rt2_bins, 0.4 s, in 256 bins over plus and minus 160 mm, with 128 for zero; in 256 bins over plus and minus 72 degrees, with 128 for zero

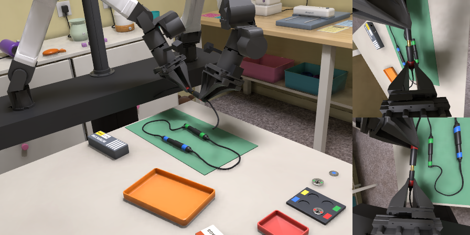R 308 115 867, 36 27 -89, -12 -93 -34, 12. L 393 109 867, -9 -49 -87, 12 86 -50, 15. Camera 1154 -473 1259, -76 49 -43, 57 82 -8

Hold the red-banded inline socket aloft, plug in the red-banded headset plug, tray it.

0 135 127 126 128 127 128 249 132 127 127 127 127 127 239
